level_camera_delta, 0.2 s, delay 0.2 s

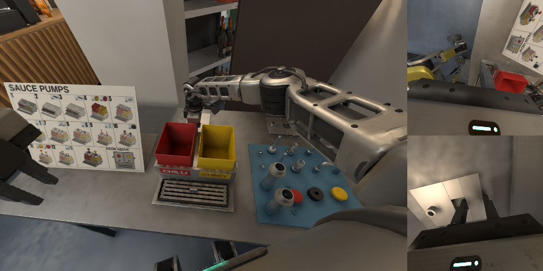R -33 488 464, 0 100 0, -9 0 -100, 35. L -262 234 93, 0 100 0, 10 0 100, 22. Base. Head -17 49. Camera 1266, 0 75 66, 100 0 0

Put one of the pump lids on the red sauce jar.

R502442497500493500465 L500500500500500500500
